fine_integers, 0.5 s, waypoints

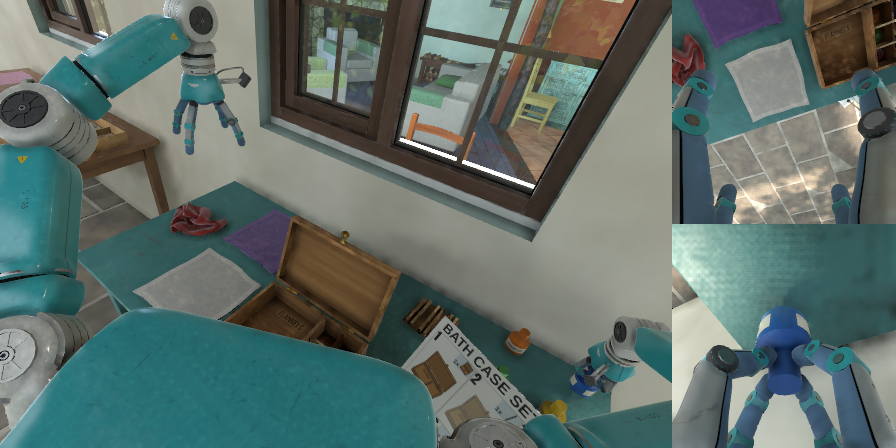R 431 -691 98, 19 -19 -96, 98 -2 19, 20, tips 0 -17 122, 18 0 123, 0 16 122, -15 0 122. L 499 281 506, 0 0 -100, 0 -100 0, 126, tips 0 73 123, 73 0 123, 0 -73 123, -73 0 123. Base. Camera -104 -91 811, 78 10 -61, 20 -97 10
43147,-69086,9811,20674,19945,38,1957,0,-1743,12238,1800,0,12296,0,1555,12229,-1526,0,12224,49948,28140,50616,-31407,-37,51,12610,0,7272,12312,7280,0,12308,0,-7279,12309,-7280,0,12308,0,0,0

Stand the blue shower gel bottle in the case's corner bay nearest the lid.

42169,-67151,29021,20670,19942,35,461,0,-478,11591,-300,-100,11194,0,-242,11233,-26,-100,11425,49949,28179,50616,-31410,-39,56,12610,0,7273,12311,7281,0,12308,0,-7279,12309,-7280,0,12308,2,-2,5
